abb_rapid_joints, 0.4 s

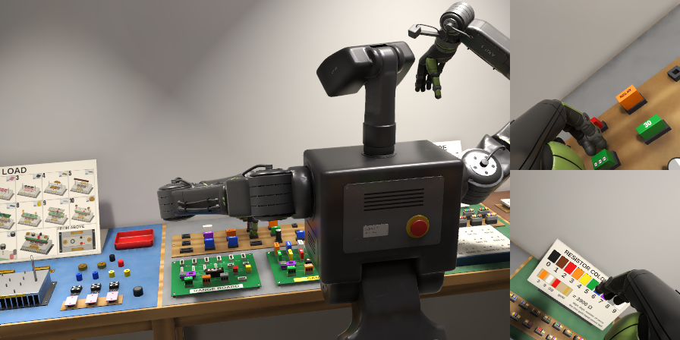R joints 132 58 -81 100 -85 102 -138, 424 -284 469, 0 0 -100, 100 0 0, 96, tips 15 -12 123, 21 106 124, 4 106 125, -13 107 122, -28 104 102. L joints 70 43 -84 91 40 -59 61, 592 200 32, 4 1 -100, -100 0 -4, 20, tips 15 -29 124, 24 -64 126, 6 -64 125, -10 -40 66, -21 -39 59. Torso joints 449. Base. Camera -997 371 753, 94 -11 -31, -13 -99 -5
T_ROB_R: MoveAbsJ [131.7,57.9,-81.0,99.6,-85.1,102.2,-137.5], vmax, fine, tool0;
T_ROB_R: g_MoveTo 96.0;
T_ROB_R: Set_thumb [15.0,-12.0,123.1];
T_ROB_R: Set_index [21.1,105.6,124.2];
T_ROB_R: Set_middle [4.0,106.3,125.3];
T_ROB_R: Set_ring [-12.5,106.7,121.6];
T_ROB_R: Set_little [-28.1,104.4,102.2];
T_ROB_L: MoveAbsJ [69.6,42.7,-84.5,91.3,40.4,-58.7,61.0], vmax, fine, tool0;
T_ROB_L: g_MoveTo 20.3;
T_ROB_L: Set_thumb [15.2,-29.1,124.4];
T_ROB_L: Set_index [23.6,-64.3,125.6];
T_ROB_L: Set_middle [6.3,-64.5,125.4];
T_ROB_L: Set_ring [-9.7,-39.9,65.6];
T_ROB_L: Set_little [-21.2,-39.0,59.1];
Set_torso [449.3];
Set_base [0.0,0.0,0.0];

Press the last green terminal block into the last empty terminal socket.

T_ROB_R: Set_thumb [14.9,-12.0,123.1];
T_ROB_L: MoveAbsJ [69.1,42.5,-84.6,91.0,39.8,-58.3,61.3], vmax, fine, tool0;
T_ROB_L: g_MoveTo 17.9;
T_ROB_L: Set_thumb [15.3,-31.6,124.4];
T_ROB_L: Set_index [23.6,-61.2,125.6];
T_ROB_L: Set_middle [6.4,-62.0,125.4];
T_ROB_L: Set_ring [-9.8,-40.1,65.1];
T_ROB_L: Set_little [-20.9,-39.0,59.2];
Set_base [0.0,-0.1,0.0];
